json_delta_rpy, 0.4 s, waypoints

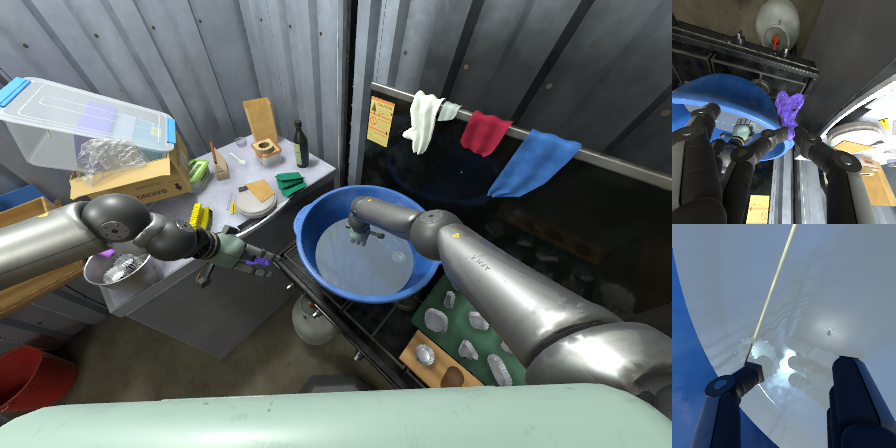R 714 -131 735, 38 -15 -91, -85 33 -41, 16, tips 0 -18 144, 23 17 146, 0 17 146, -23 16 146. L 474 221 995, 42 -28 -86, 56 83 1, 0, tips 0 17 145, 23 -78 145, 0 1 146, -23 -78 145. Base. Head -2 50. Camera 132 -1 1522, 64 -2 -77, -3 -100 0

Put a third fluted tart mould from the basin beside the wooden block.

{"right": {"position": {"x": 4.3, "y": -1.1, "z": -12.2}, "rotation": {"roll": 0.0, "pitch": -0.2, "yaw": 0.0}, "grip": 0.14, "thumb": {"thumb_x": 0.0, "thumb_y": -0.5, "thumb_z": 0.7}, "index": {"index_x": 0.0, "index_y": 0.0, "index_z": 0.1}, "middle": {"middle_x": 0.0, "middle_y": 0.7, "middle_z": 0.1}, "ring": {"ring_x": 0.0, "ring_y": 0.6, "ring_z": -0.2}}, "left": {"position": {"x": -0.2, "y": 0.0, "z": 0.1}, "thumb": {"thumb_x": 0.0, "thumb_y": -14.4, "thumb_z": -5.4}, "index": {"index_x": 0.0, "index_y": 0.1, "index_z": 0.1}, "middle": {"middle_x": 0.0, "middle_y": 19.1, "middle_z": -11.3}, "ring": {"ring_x": 0.0, "ring_y": 0.8, "ring_z": 0.0}}}
